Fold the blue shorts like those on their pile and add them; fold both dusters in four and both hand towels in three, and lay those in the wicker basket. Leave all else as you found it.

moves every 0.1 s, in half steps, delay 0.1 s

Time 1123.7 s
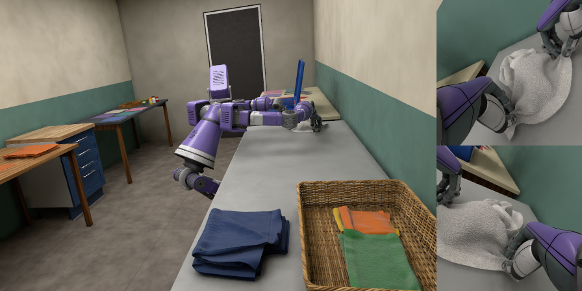C517 R654649779501600501570498571004t516540623i522559625m504559625r487554622e595606698 L623649815502600501407502465003t517459622i521441625m504441624r487445622e528600831

hold
R500508500 L499506497
R500502500 L499500497
R500494500 L501494498
R500488500 L501488498m500505499
R500484500m500494498 L500484500
R500484500 L500482500
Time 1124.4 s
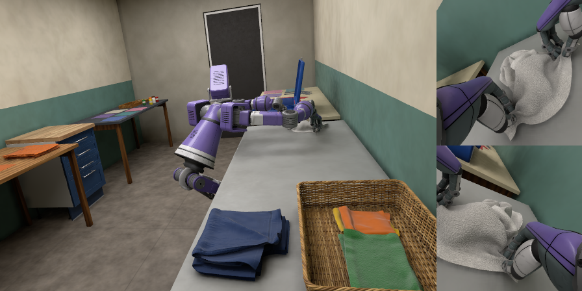C517 R654648779500600501570499571004t516540623i522559625m504559625r487554622e595605699 L623648815501600501406501465002t517458622i521440625m504442624r487445622e528599831

R500484500t501518493r500499500 L500484500i499513496r500501500
R500482500 L501484498
R500482500 L500484500t501483493m501504498
R500484500i498485495m500494497 L500482500r500501500
R499486502 L500484500i500513495
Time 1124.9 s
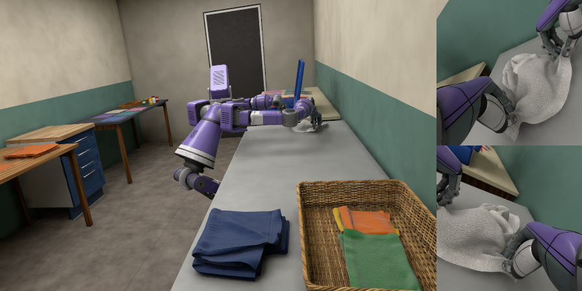C517 R654643778500600501570499571004t516540623i522560626m504558625r487553622e596604699 L623643815501600501406501465002t517459623i521441625m504443624r487446622e528597831

R499486502 L500486500
R499484502501500498500t502519492r500499500 L498484504501496498500m500505498
R499476502502502496500 L498476505502494496500
R497464503502504496500 L497466507502494496500
R496454505504504495500 L495454506504492495500
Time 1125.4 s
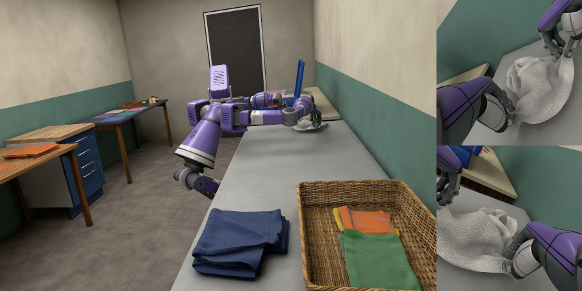C517 R654639779502600501571498571004t515540623i520559626m504558625r487553622e596602699 L623639816502600502407503463001t518459623i522441625m504444624r487446622e528595831

R495448506505506494500m501494497 L494448508504490495500
R495446506505506494500 L493448510504490495500e494468504
R492446507504504495500 L492446512502492495500e493464506
R492446507504504495500 L492446514505494494500
R492446507507504494500 L491446511505496494500
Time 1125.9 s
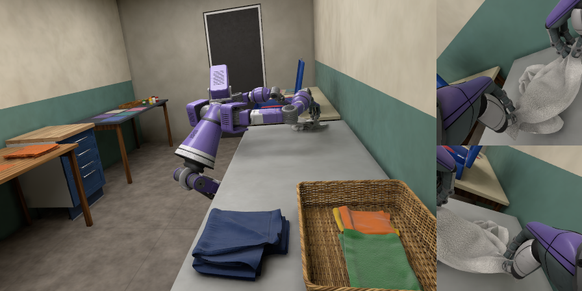C517 R652624781507600506574491567004t515540623i520559626m504558625r487552622e596598698 L621624819507600506411509455001t517459623i522441625m504444624r487447622e525585833

R492446507507504494500 L491446511505496494500
R490448508507504494500 L490446513503494493500
R489448510507504494500 L490448513503494493500t500482493
R490454508504504495500 L490452513505496494500
R492460507504504495500 L491460511504498495500i498514495r500501500
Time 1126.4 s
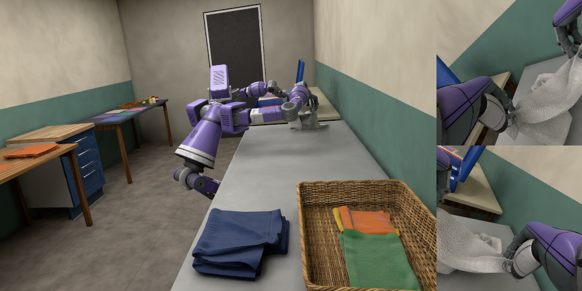C517 R650612783512599511575484564004t515540623i520560626m505558625r487552622e596595699 L619611821513599510414516452001t517458623i522441625m504444624r487447622e523580835

R493470506503504497500 L492470507502498496500
R497480503503502497500 L496482505502498496500
R499490502 L499492502
L499496502
hold
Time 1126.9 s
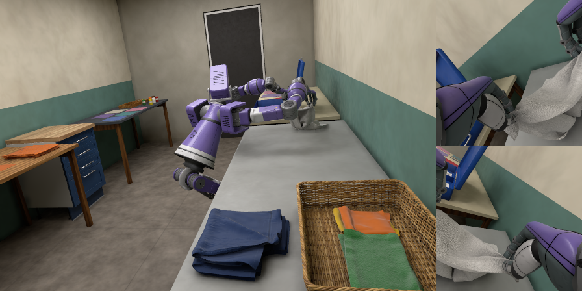C517 R649604784515598514576480561004t515540623i520560626m505559625r487552622e596593699 L618604823516598513415520451001t517458623i521440626m504443624r487447622e521577836

hold
hold
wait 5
Le504512500
Re500504500 Le512534499
Le517554497
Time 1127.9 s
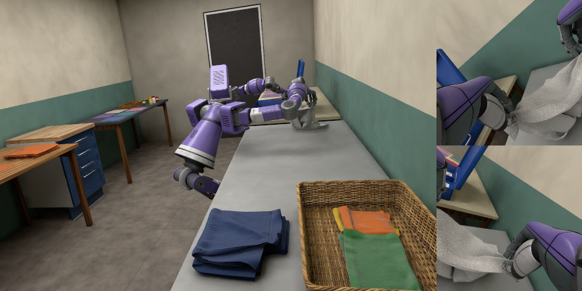C517 R649604784515598514576480562004t515540623i520560626m504559625r487552622e596593699 L617604823516598513415520451001t517458623i521440626m504443624r487447622e521578837

Re499492497 Le519560491
Le519560487
Lt501482492e520556481
R498500499 Le521556474
Le521552468
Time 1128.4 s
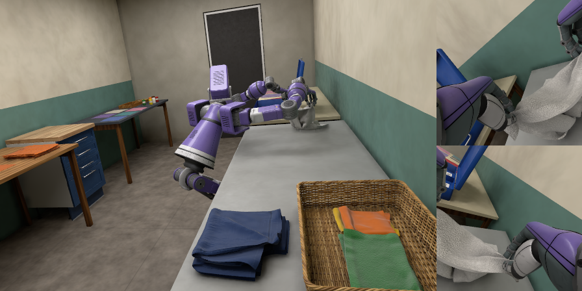C517 R649604784515598514576480562004t515540623i520560626m504559625r487552622e596592699 L617604823516598512415520451001t517458623i521440626m504443624r487447621e527596833

Le518550464
Le517544462
Le517540457
R499498502 L499498502e513528466
R498492504 L498494504e506506487
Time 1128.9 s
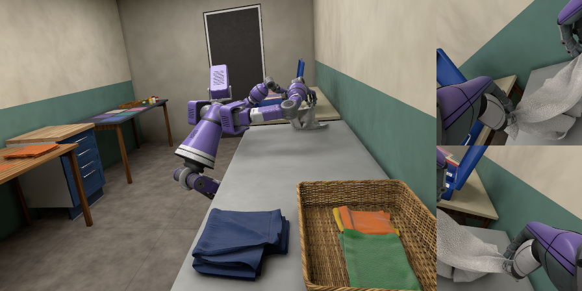C517 R649604784515598514576480562004t515540623i520560626m504559625r487552622e596592699 L617604823516598512415520451001t517458623i521440626m504443624r487447621e531607823

R495484506503500499500 L495484506503498499500e495488511
R493472510503500497500 L491472511502498496500e492478523
R489462515504500495500 L488462517502498495500e490466531
R486450520504500495500 L486452520503496493500e483458538
R484442521505500494500 L483442523505496494500e481448537
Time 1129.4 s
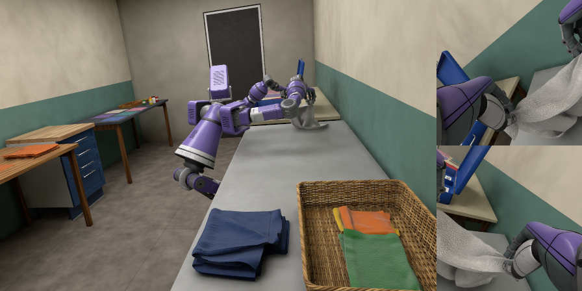C517 R648599786516597516576478561004t515540623i520560626m504559625r487552622e596590701 L616599826518597514416522450001t516458623i521440626m504443624r487447621e530603827

R485440519505500494500 L481440522505498494500e480446535
R485440519505500494500m500493497 L482440520503498493500e485456524
R485440519507500494500 L483438523503496493500
R485440519507500494500 L484440521503496493500
R486438516505500494500 L486440520503496493500
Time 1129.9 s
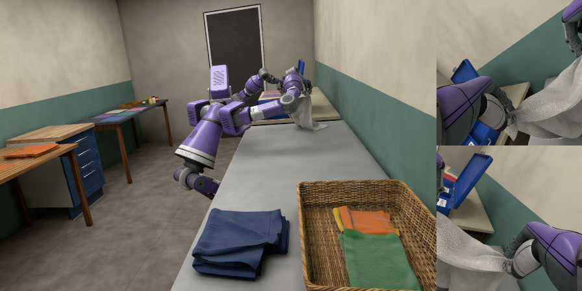C517 R643583792521595521574470560004t515541623i520560626m504559625r487552622e596584706 L611583832523595519419530449001t516457623i521440626m504443625r487447621e526591834

R487438518505500494500 L485438518503498493500
R488438517505500494500 L485436518505498494500
R489438515507502494500i500484494 L485436518505496494500
R487436514508500493500 L486438516506496492500
R488436512506500492500 L487438514504498491500
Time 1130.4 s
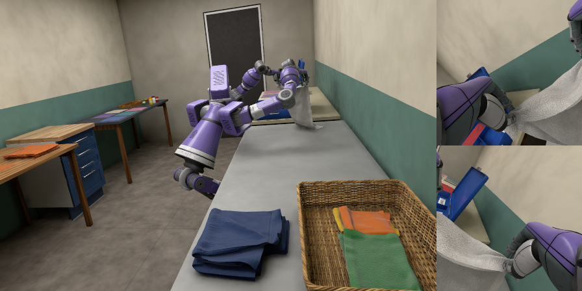C517 R640567796526593525573464558003t515541623i521560626m504559625r487552622e595577712 L608567837528593523423536448001t516457623i521440626m504443625r487447621e524582834

R490436513505500494500 L489436515504498491500
R490438513505500494500 L490436513504496491500i499516494
R490438513506500492500 L488436512506496492500
R489434510506500492500 L488436512506498492500
R491434511506500492500 L490436513505498494500
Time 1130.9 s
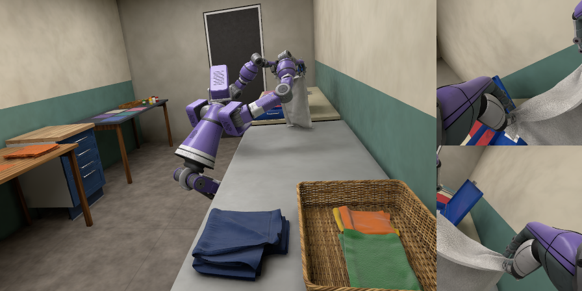C517 R638550800532590530570456556003t516541623i522560626m504559626r487552622e592569718 L605550841535590528427544447001t516457623i521440626m504443625r487447621e522572833

R491436511505500494500 L491436511503498493500
R491436511505500494500 L490434508504498491500
R491436509506500492500 L489434510504496491500
R492438507506500492500 L491436509506496492500
R495442506505500494500m500492497 L493442506506498492500
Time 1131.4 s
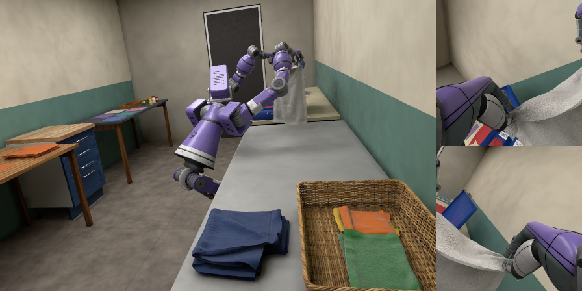C517 R635533803538586534567449554003t516541623i522559626m504559626r487552622e588560725 L602533844540586531432551447001t516457623i521440626m504443625r487447621e519561828

R496452505505500494500 L496452505503498493500m501506497
R496464505 L496464505
R497478501 L497478501502500496500
R499488502501502498500 L499486502
hold
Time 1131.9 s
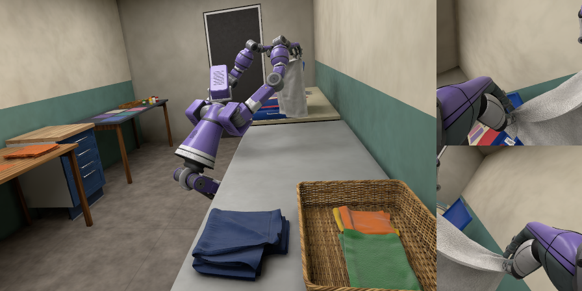C517 R634521804541583537565445552003t515541623i522559626m504559626r487552622e583553729 L601521845543583534435555448001t516457623i521440626m504443625r487447621e516552821

hold
hold
hold
hold
hold
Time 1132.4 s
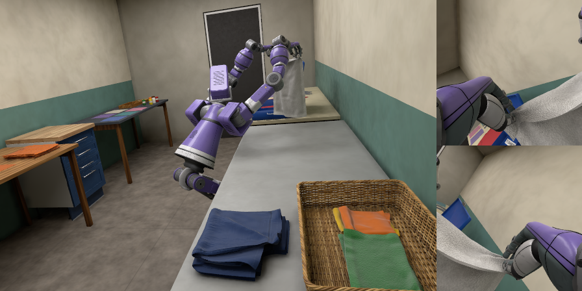C517 R634521804542583537565444551003t515541623i522559626m504559626r487552622e582553729 L601521845544583535435556448001t516457623i521440626m504443625r487447621e516552821

R500498500
hold
hold
hold
hold
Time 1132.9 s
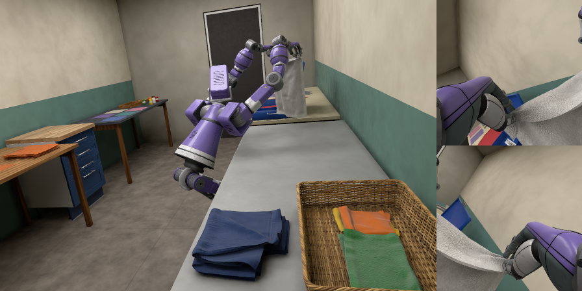C517 R634521804542583537565444551003t515541623i522559626m504559626r487552622e582553730 L601521845544583535435556448001t516457623i521440626m504443625r487447621e516552821

hold
hold
hold
hold
hold
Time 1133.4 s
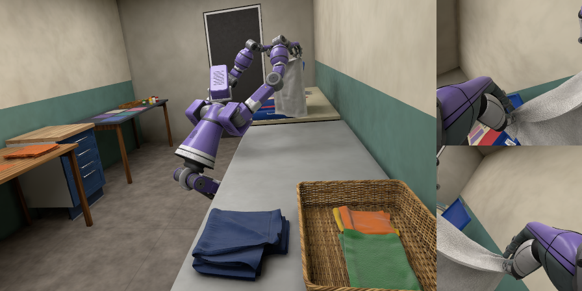C517 R634520804542583537565444551003t515541623i522559626m504559626r487552622e582553730 L601521845544583535435556448001t516457623i521440626m504443625r487447621e516552821

hold
hold
hold
hold
hold
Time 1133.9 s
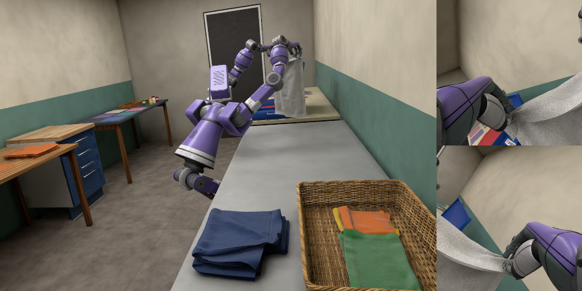C517 R634520804542583537565444551003t515541623i522559626m504559626r487552622e582553730 L601521845544583535435556448001t516457623i521440626m504443625r487447621e516552821

hold
hold
hold
B499499498
B497496493
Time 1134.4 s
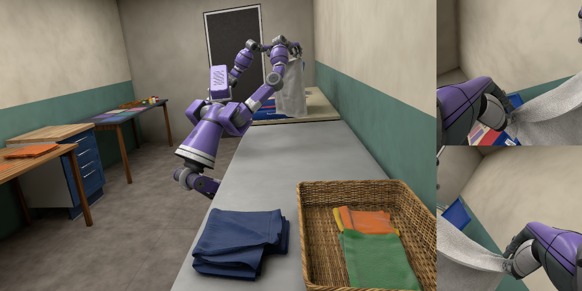C517 R634520804542583537565444551003t515541623i522559626m504559626r487552622e582553730 L601521845544583535435556448001t516457623i521440626m504443625r487447621e516552821

B495492487
B493487479
B491483472
B488479465
B486477461
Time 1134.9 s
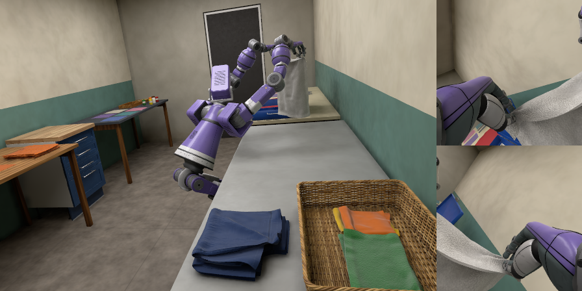C517 R638521789544583534568444548003t515541623i522559626m504559626r487552622e582553717 L608521832546583532432556452000t516457623i521440626m504443625r487447621e522552813

B484473455
Rr500499500 B483471450
B481469446
R498500499 B479466442
B478464440
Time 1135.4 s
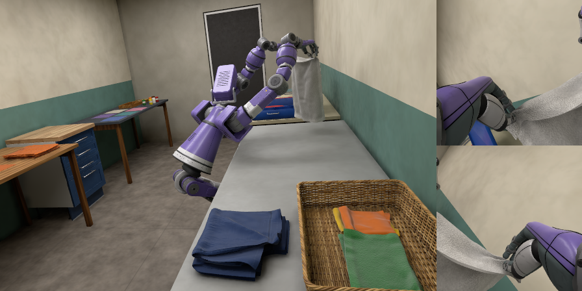C517 R646521743549583527575444535003t514541623i522559626m504559626r487552622e578553682 L623521791551583524425556464000t517457623i521440626m504443625r487447621e535552786

Lm500506498 B477463437
B477462435
B476462433
Lr500501500 B476462433
B476462434
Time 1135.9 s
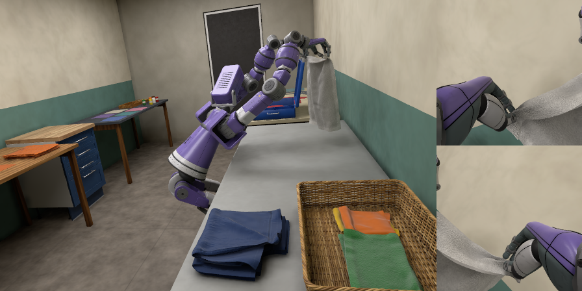C517 R643521681554583515581444517003t514541623i522558626m504559626r487552622e564553636 L632521732555583512419556482000t517457623i521440626m504444625r487447621e545552748

Rm501491496 B478463438
B479465440
Rt504519492 L499500502500500500500 B480467443
B481469446
B483471452
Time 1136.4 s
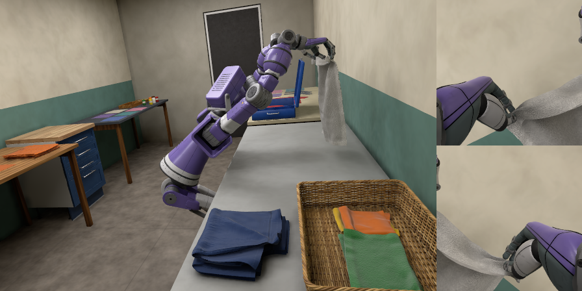C517 R627521620556583502583444498003t513540623i522557626m504559626r487552622e539553595 L628521673556583499417556501000t518457623i521440626m504445625r487448621e546552708

B484474456
B487478462
B489481467
B491484474
B493488481
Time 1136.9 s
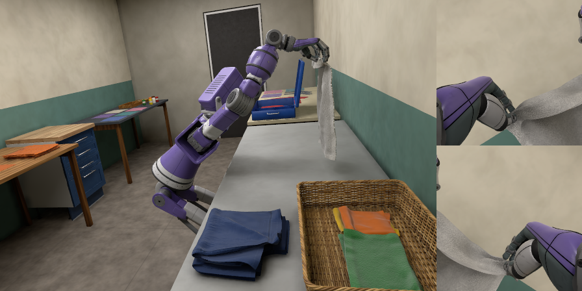C517 R607520582556583494582444485003t512540623i522557625m505559626r487552622e517553571 L616521634555583491418556514000t518457623i521440626m504445624r487448621e542552682

B496493488
hold
hold
hold
hold
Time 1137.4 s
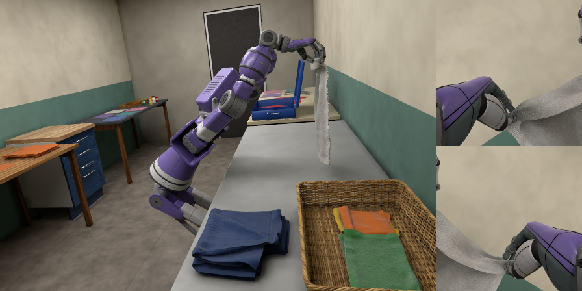C517 R602521573555583491581444482003t512540623i522557625m505559626r487552622e511553566 L613521625555583488419556517000t519457623i521440626m504445624r487448621e540552675

hold
hold
hold
hold
hold
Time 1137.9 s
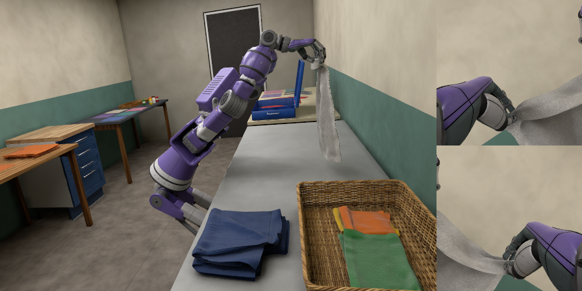C517 R602521573555583491581444482003t512540623i522557625m505559626r487552622e511553566 L613521625555583488419556517000t519457623i521440626m504445624r487448621e540552675

hold
hold
hold
hold
hold
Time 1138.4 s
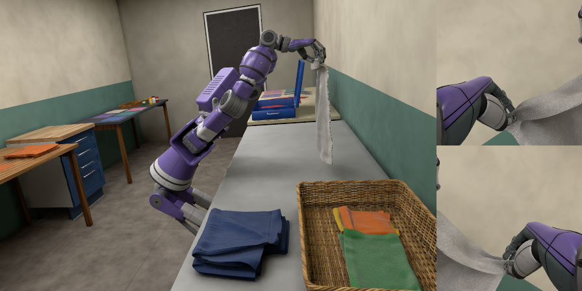C517 R602521573555583491581444482003t512540623i522557625m505559626r487552622e511553566 L613521625555583488419556517000t519457623i521440626m504445624r487448621e540552675

hold
hold
hold
hold
hold
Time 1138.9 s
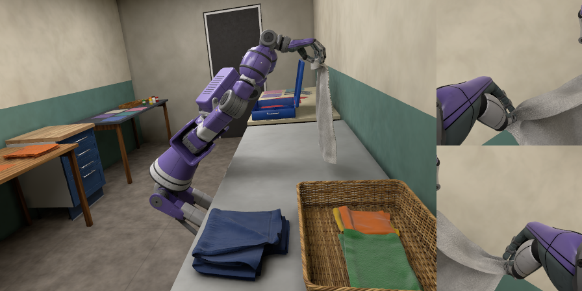C517 R602521573555583491581444482003t512540623i522557625m505559626r487552622e511553566 L613521625555583488419556517000t519457623i521440626m504445624r487448621e540552675

hold
hold
hold
hold
hold
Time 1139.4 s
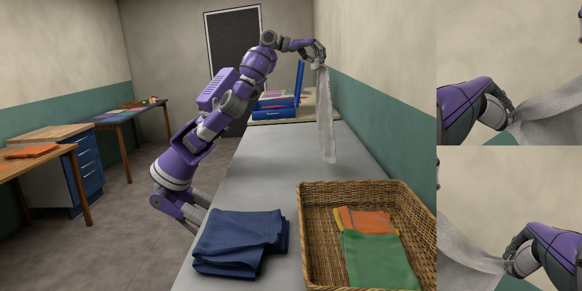C517 R602521573555583491581444482003t512540623i522557625m505559626r487552622e511553566 L613521625555583488419556517000t519457623i521440626m504445624r487448621e540552675

hold
hold
hold
hold
hold
